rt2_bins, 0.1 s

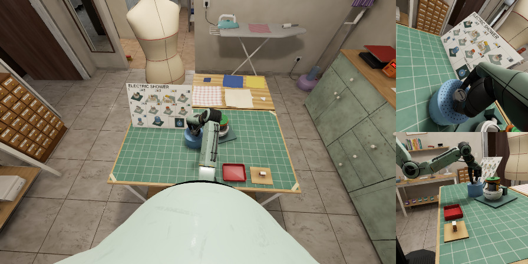R 659 56 975, -1 0 -100, 75 66 0, 22, tips 21 28 149, 20 83 150, 8 54 76, -14 52 68. Camera 103 3 1750, 58 3 -81, 5 -100 0

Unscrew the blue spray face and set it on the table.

0 128 128 128 128 128 128 204 128 128 128 128 128 128 128 128 128 128 128 128
